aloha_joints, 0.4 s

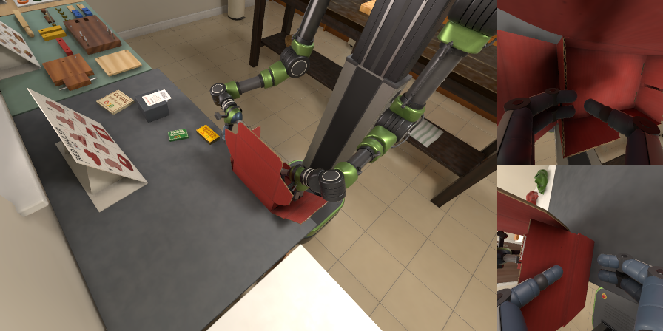R joints 25 3 72 85 -105 48, 492 -171 89, 40 71 -59, 23 -70 -68, 45, tips 0 -31 130, 12 30 131, -12 30 131. L joints 2 0 89 60 -90 83, 471 94 67, 7 -33 -94, -6 -94 33, 9, tips 0 14 129, 12 -12 131, -12 -13 130. Torso joints 770. Base. Camera 943 341 864, -44 -41 -80, -76 65 8
[0.040, 0.001, 1.551, 1.039, -1.577, 1.446, 0.07, 0.000, 0.014, 0.129, 0.012, -0.012, 0.131, -0.012, -0.013, 0.130, 0.432, 0.044, 1.258, 1.483, -1.833, 0.835, 0.35, 0.000, -0.031, 0.130, 0.012, 0.030, 0.131, -0.012, 0.030, 0.131, 0.770, 0.000, 0.000, 0.000]

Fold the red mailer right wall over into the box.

[0.044, 0.008, 1.521, 1.048, -1.576, 1.436, 0.13, 0.000, 0.014, 0.130, 0.012, -0.025, 0.138, -0.012, -0.014, 0.131, 0.293, 0.104, 1.137, 1.483, -1.816, 0.768, 0.36, 0.000, -0.032, 0.130, 0.012, 0.030, 0.130, -0.012, 0.030, 0.131, 0.769, 0.000, 0.000, 0.000]
